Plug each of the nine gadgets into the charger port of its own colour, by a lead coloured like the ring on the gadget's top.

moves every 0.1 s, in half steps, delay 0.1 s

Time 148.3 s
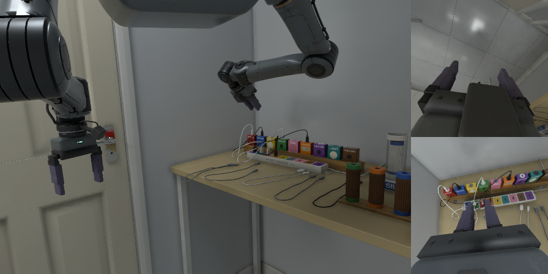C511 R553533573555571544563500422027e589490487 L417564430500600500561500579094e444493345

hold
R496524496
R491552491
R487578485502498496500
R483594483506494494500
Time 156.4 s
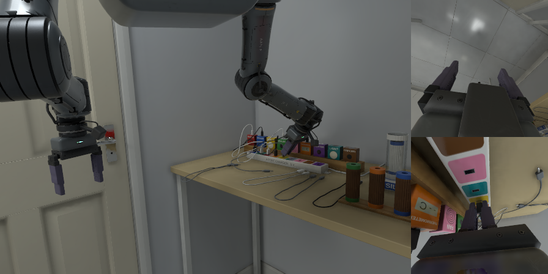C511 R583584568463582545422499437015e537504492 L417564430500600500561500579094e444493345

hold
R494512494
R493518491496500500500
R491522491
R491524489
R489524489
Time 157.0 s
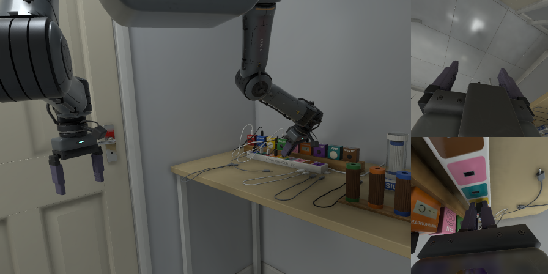C511 R582585568464582545422500437015e538504492 L417564430501600500561500579094e444493345

R489524489494500500500
R489524489
hold
R494514494496500500500
R498504498498500500500
R500502500
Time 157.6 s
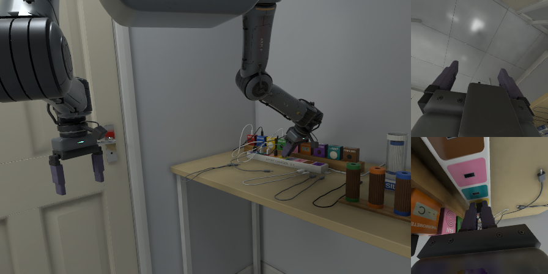C511 R583586568464582545422500437015e538505492 L417564430501600500561500579094e444493345

hold
hold
R500502500500500500512
hold
hold
hold
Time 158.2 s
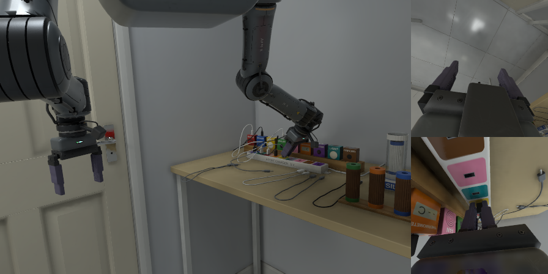C511 R582586568464582545422500437019e538505492 L417564430500600500561500579094e444493345

R502496498
R505474490500498498500
R507450483500494498500
R502440476503478492500
R494438475507460485500
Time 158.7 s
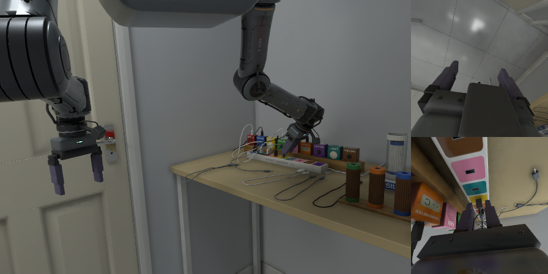C511 R583580566464582544423500436027e535504492 L417564430500600500561500579094e444493345

R480450478512452479500
R471464482512450473500
R461476479512454469500
R456482477513458465500
R450488472511464459500
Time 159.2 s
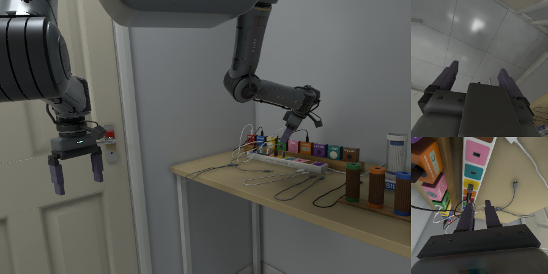C511 R578568560466586537458521412027e527506487 L417564430500600500561500579094e443493345

R450494472509472455500
R456498477503482458500
R461502481499492466500e548532367
R465502485498496468500
R465506485496498468500
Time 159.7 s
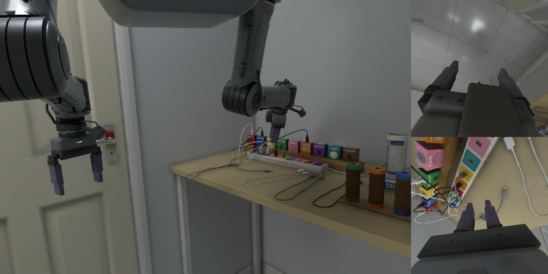C511 R566566553493593536490535407027e527515456 L417564430501600500561500579094e444493345

R467510485494502469500
R467510487492504471500
R465512485488504469500
R465518483485506465500
R469524484481508462500
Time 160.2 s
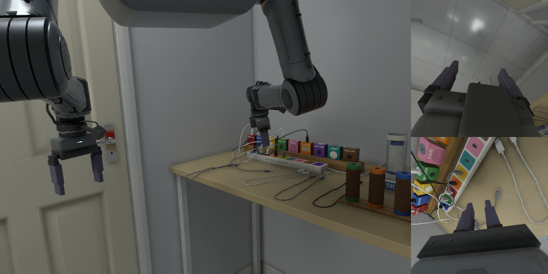C511 R557568549522593529498530405027e566512445 L417564430501600500561500579094e444493345

R473530486475512460500
R473536486471514456500
R477544488469514458500
R483550491469512462500
R486550493480508476500
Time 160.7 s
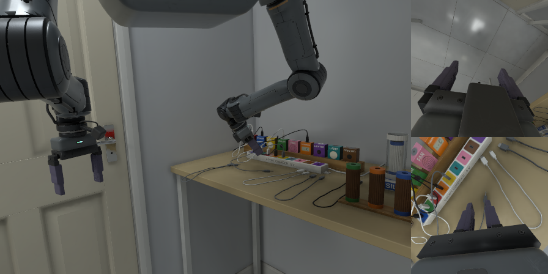C511 R551577545559580504495509401027e572505476 L417564430500600500561500579094e443493345

R494544498493502491500
R502530496
R500512498
hold
hold
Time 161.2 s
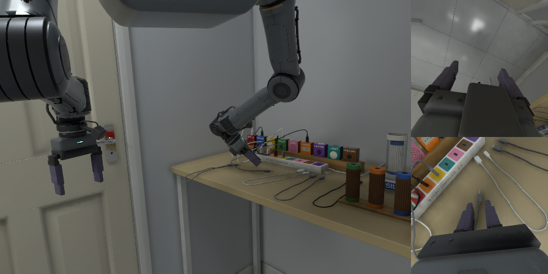C511 R549587544568573495492500400027e561507482 L417564430500600500561500579094e444493345

R520510500499500492500
R538518501497500484500
R538520499497500484500
R528520498499500488500
R516520497
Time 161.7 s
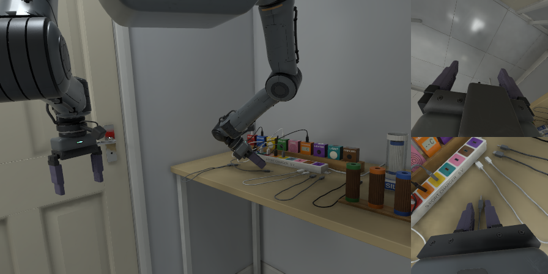C511 R555590544574567494492500400027e560506485 L417564430500600500561500579094e444493345

R510518497500500498500
hold
hold
hold
hold
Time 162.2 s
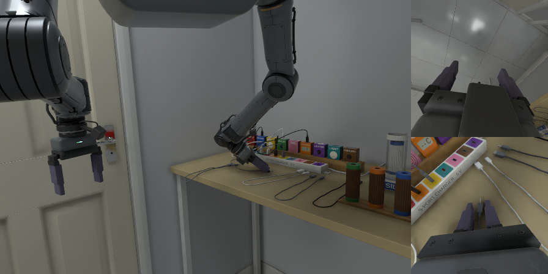C511 R558593543576565494492500400027e558506485 L417564430500600500561500579094e444493345

R500500500500500500473
hold
hold
hold
hold
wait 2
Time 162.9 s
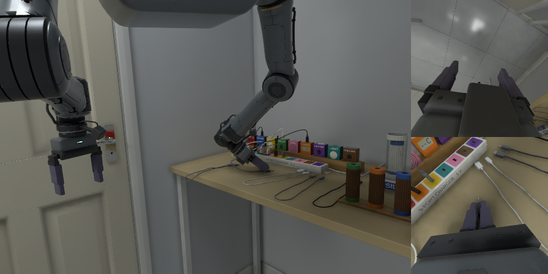C511 R558593543576565494492500400011e558506485 L417564430500600500561500579094e444493345

hold
R500496500
R500472502502502502500
R500442504504502506500
R503422512510506523500
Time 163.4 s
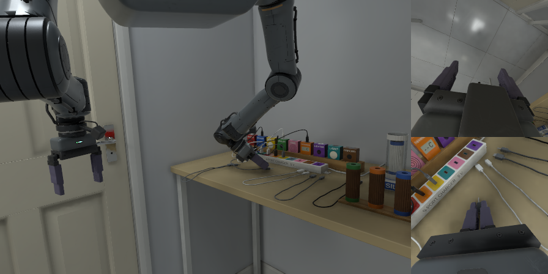C511 R557589543575566494491501400011e560506485 L417564430500600500561500579094e444493345

R506414523517512537500
R512416533521518546500
R513424541520520548500
R514436547520522550500
R518446554520524550500
